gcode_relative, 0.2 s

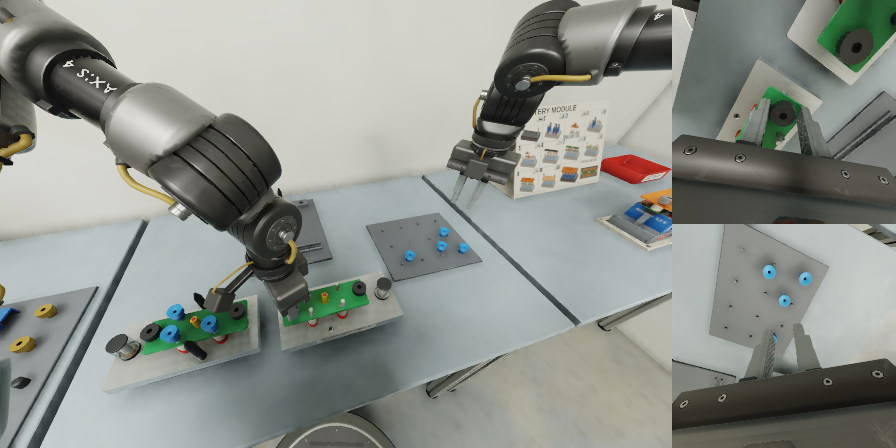R 550 -280 1044, 0 0 -100, -63 -78 0, 24. L 331 95 964, 0 0 -100, 80 60 0, 34. Base. Head 1 43. Camera 133 2 1352, 73 1 -68, 2 -100 0

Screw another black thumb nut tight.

T2 G91 G1 X-0.6 Y-0.1 Z-0.3 A0.0 B0.0 C0.1 S0.0
